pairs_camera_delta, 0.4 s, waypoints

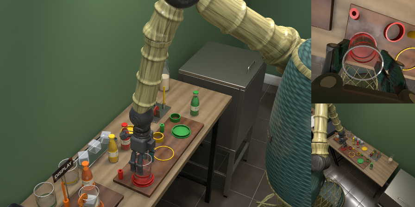R -50 230 1440, -1 82 57, 50 -49 71, 69. Base. Camera 1946, 0 -82 -57

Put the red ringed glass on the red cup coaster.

position x=+0 y=+15 z=+8 grip=-8 | base forward=+0 left=+0 turn_left=+0.0
